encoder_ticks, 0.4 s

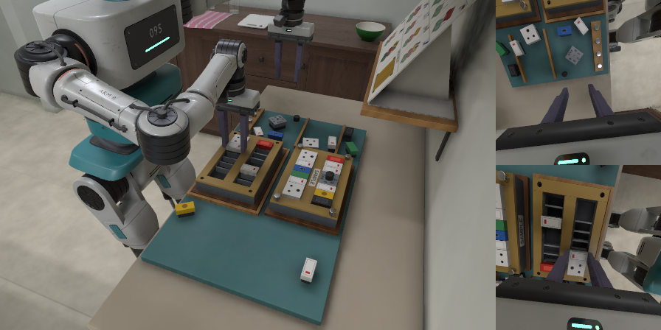R joints 81 12 -84 109 -97 96 5, 340 15 83, 0 1 -100, -100 -3 0, 44. L joints 95 70 -83 117 96 -99 -41, 386 322 160, 0 0 -100, -100 -3 0, 50. Torso joints 353. Base. Camera 683 -689 658, -30 71 -64, 92 39 0
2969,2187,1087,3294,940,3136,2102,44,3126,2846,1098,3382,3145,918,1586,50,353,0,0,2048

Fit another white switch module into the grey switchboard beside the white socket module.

2950,2187,1064,3284,916,3119,2094,34,3126,2843,1098,3376,3145,917,1583,50,351,0,0,2048
